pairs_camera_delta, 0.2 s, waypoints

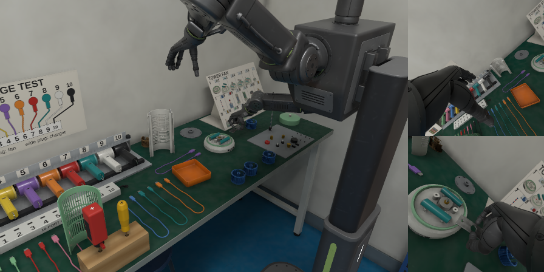R 156 -35 1554, -3 87 49, -71 -37 60, 11, tips 14 22 91, 15 54 91, 5 38 53, -8 34 48, -18 34 44. L -57 -208 998, -2 88 48, 70 35 -62, 81, tips 13 10 103, 18 -89 104, 3 -90 105, -11 -90 102, -24 -88 86. Base. Camera 1582, 2 -88 -48

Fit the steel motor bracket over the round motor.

R: position x=-63 y=+5 z=-30 rotation rx=+0.4 ry=-1.3 rz=-0.2 grip=-11 thumb thumb_x=+0 thumb_y=+9 thumb_z=-4 index index_x=+2 index_y=-10 index_z=-5 middle middle_x=+0 middle_y=+0 middle_z=+0 ring ring_x=+0 ring_y=+0 ring_z=+0 little little_x=+0 little_y=+0 little_z=+0 | L: position x=+0 y=+0 z=+0 | base forward=+0 left=+0 turn_left=+0.0
